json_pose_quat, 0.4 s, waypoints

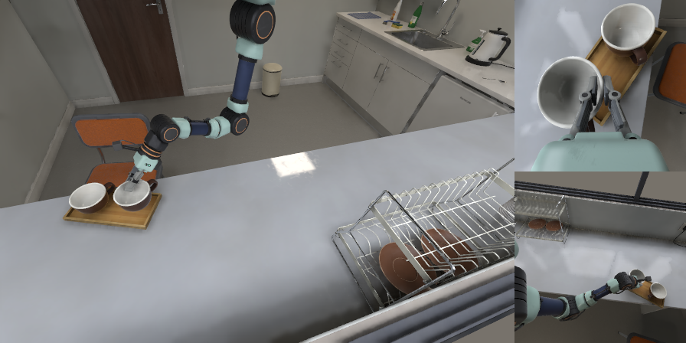R 243 -494 97, 28 -67 -69, -96 -24 -15, 9. Base. Camera 833 -256 710, -64 24 -73, 30 95 4
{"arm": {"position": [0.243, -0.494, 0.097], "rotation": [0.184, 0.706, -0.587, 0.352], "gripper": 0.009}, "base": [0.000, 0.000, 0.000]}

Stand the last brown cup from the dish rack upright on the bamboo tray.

{"arm": {"position": [0.233, -0.524, 0.088], "rotation": [0.190, 0.695, -0.599, 0.348], "gripper": 0.000}}
